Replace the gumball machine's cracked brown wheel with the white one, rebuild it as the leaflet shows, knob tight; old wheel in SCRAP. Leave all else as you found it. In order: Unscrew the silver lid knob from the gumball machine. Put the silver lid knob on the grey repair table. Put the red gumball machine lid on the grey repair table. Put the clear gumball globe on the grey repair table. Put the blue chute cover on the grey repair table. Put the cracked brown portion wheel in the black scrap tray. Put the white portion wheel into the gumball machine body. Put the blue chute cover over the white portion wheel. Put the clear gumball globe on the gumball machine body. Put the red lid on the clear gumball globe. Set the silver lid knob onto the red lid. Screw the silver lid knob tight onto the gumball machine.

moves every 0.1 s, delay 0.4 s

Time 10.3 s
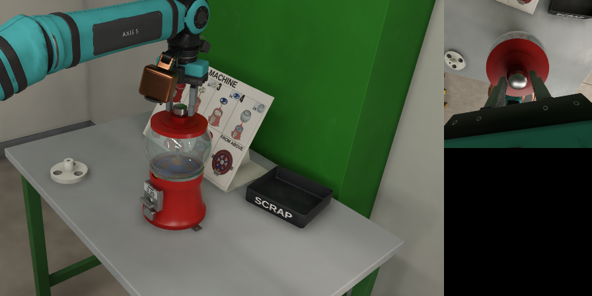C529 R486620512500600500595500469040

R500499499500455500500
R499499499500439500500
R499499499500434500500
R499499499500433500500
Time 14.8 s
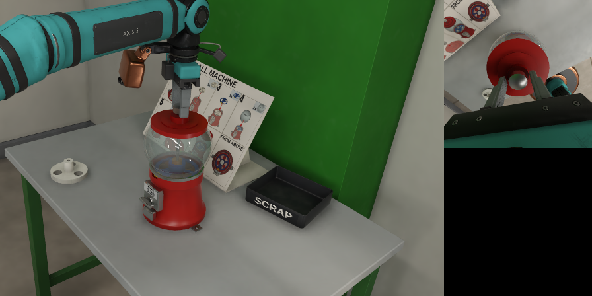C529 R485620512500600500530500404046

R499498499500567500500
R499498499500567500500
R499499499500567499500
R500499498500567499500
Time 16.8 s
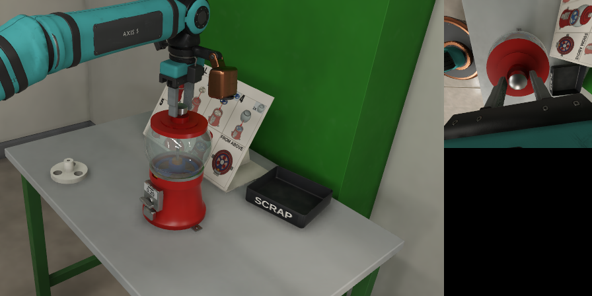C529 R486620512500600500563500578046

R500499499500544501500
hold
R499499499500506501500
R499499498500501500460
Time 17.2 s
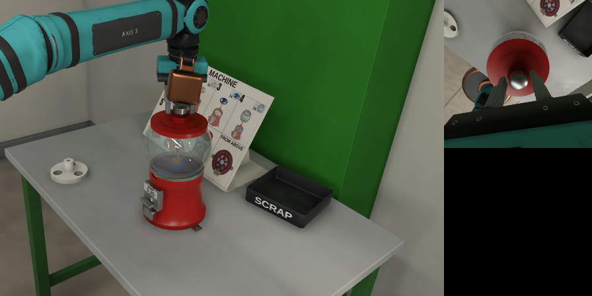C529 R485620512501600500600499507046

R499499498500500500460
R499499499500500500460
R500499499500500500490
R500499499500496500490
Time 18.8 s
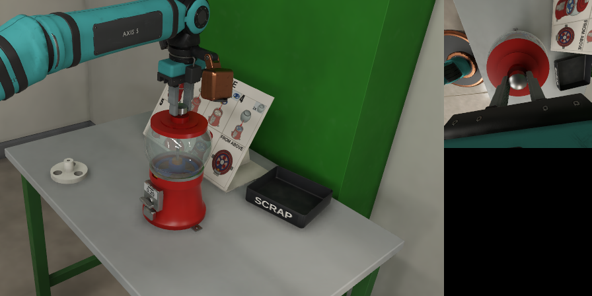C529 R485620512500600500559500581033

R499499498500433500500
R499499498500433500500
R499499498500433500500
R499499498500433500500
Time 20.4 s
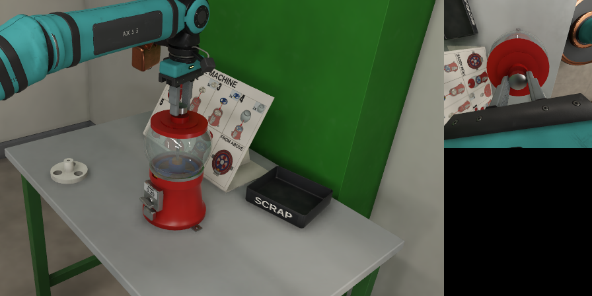C529 R485620512500600500453500412033

R500500499500456500500
R500500499500478500500
hold
hold
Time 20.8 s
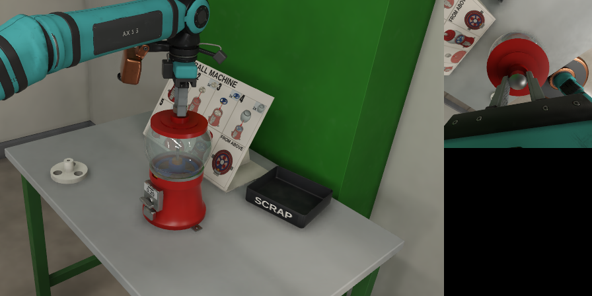C529 R485620512500600500533500406033

hold
R500500499500500500513
hold
hold
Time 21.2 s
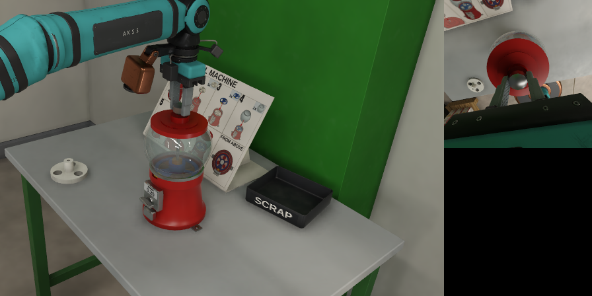C529 R485620512500600500567500425033

hold
R499498498500504500500
R499499498500522500500
R499499499500543500500
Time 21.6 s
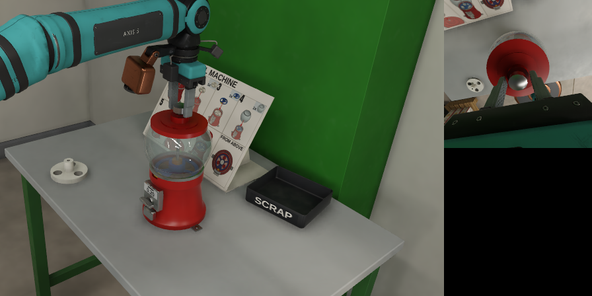C529 R486620512500600500567500426046

R499499499500558499500
R500498499501563499500
R500498499501564500500
R500499498501564500500
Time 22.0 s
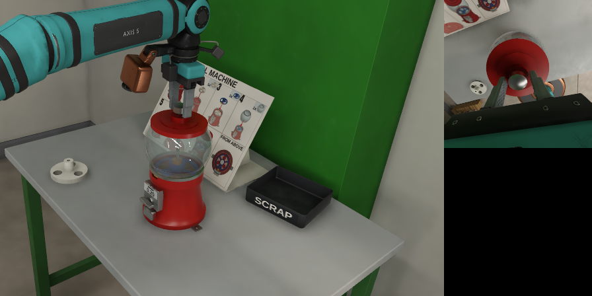C529 R485620512500600500556500417046

R499499499500564500500
R499499499500564500500
R499498499501564500500
R500499499501564500500
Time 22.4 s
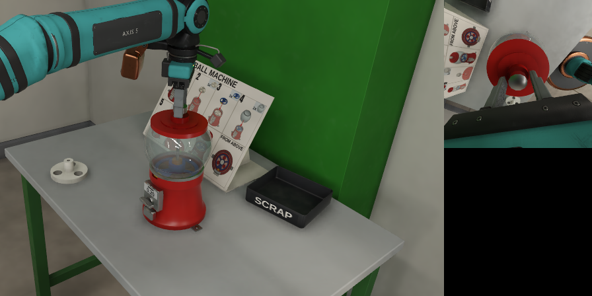C529 R485620512500600500483500401046

R499499498501564500500
R499499499500564500500
R499499499500564500500
R500498499500564499500
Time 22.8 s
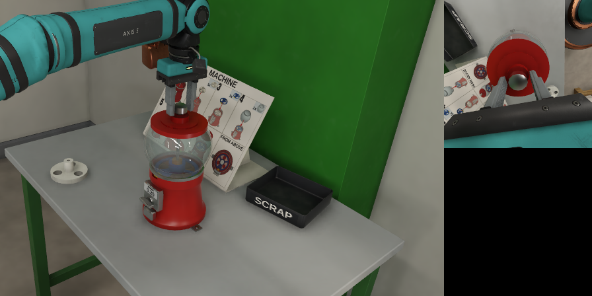C529 R485620512500600500418500443046

R500499499500564499500
R499499498500564499500
R499499499500563500500
R499498499501563500500
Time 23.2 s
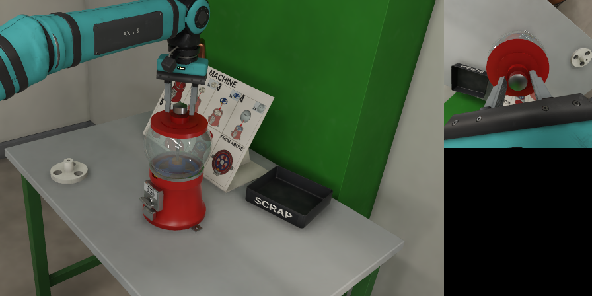C529 R485620512499600500402500517046

R500498499500564500500
R499499499500564500500
R499499499500564500500
R499499499500564500500
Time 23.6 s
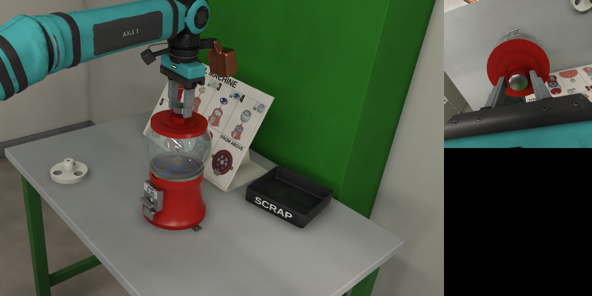C529 R485620512500600500442500582046

R500498499500564500500
R500499499500560500500
R500499499499542500500
R499499499499521500500
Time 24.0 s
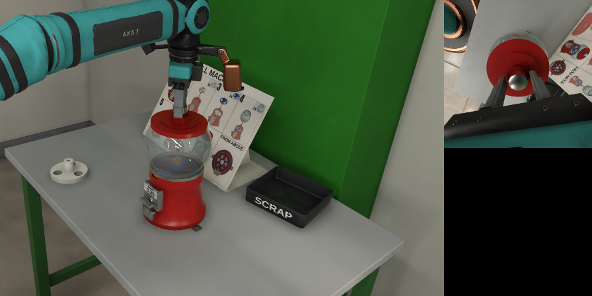C529 R485620512500600501517499599046

hold
R499499499500501500460
R499499498500500500460
R500499498500500500460
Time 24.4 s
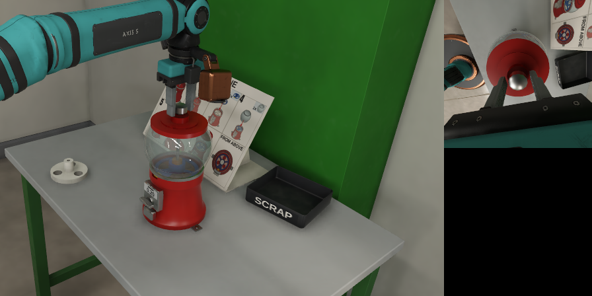C529 R485620512500600500573500568046

R500499498500499500490
R500499498500496500490
R500499498500478500490
R499499498500457500500
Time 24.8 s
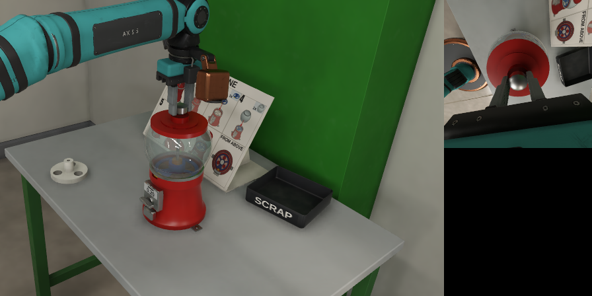C529 R485620512500600500575500566034

R499499498500442500500
R500499498500437500500
R500499498500436500500
R500499498500436500500
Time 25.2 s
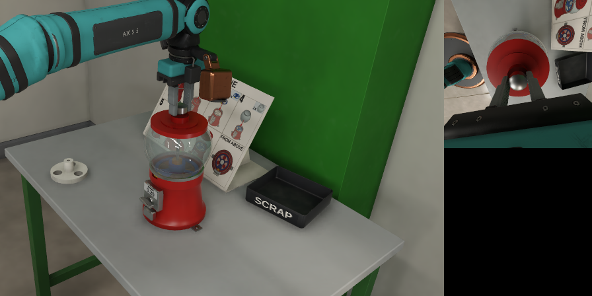C529 R485620512500600500565500576033

R500499499500436500500
R500499499500435500500
R500499499500435500500
R500499499500436500500
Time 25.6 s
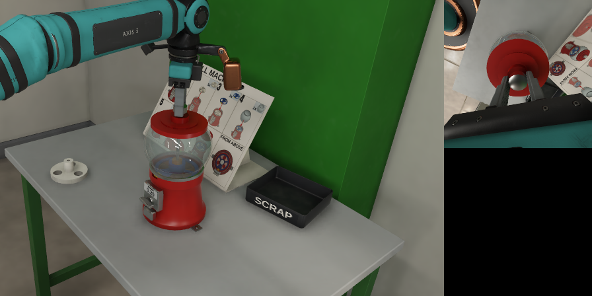C529 R485620512500600500495500600033

R500499499500437500500
R500499499500437500500
R500499499500436500500
R499499499500436500500
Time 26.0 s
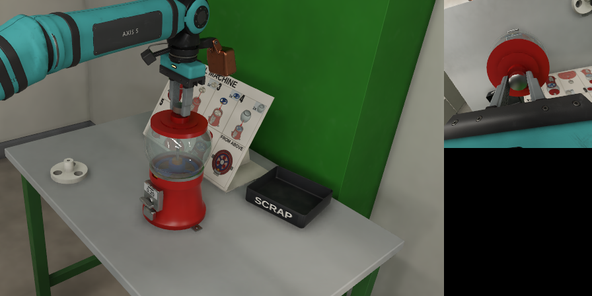C529 R485620512500600500425500567033

R499499499500436500500
R499499499500436500500
R499499499500436500500
R499499499500436500500
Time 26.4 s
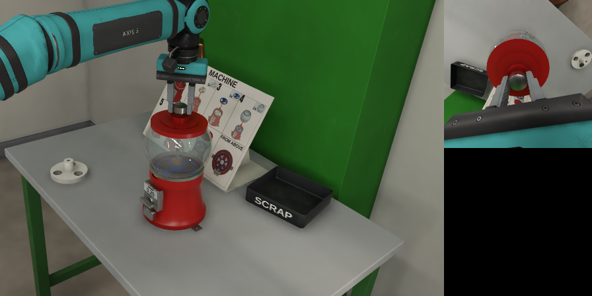C529 R485620512500600500400500495033

R499499499500437500500
R499499499500437500500
R499499499500436500500
R499499499500436500500
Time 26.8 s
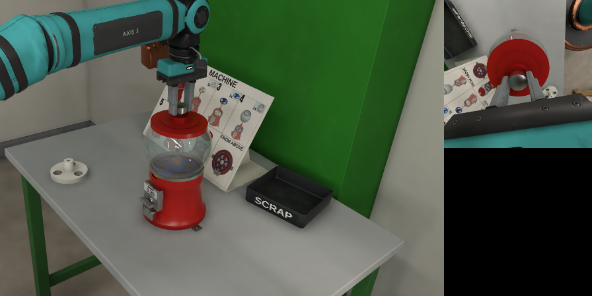C529 R485620512500600500433500426033

R499499499500436500500
R500499498500440500500
R500498498500458500500
R500496499
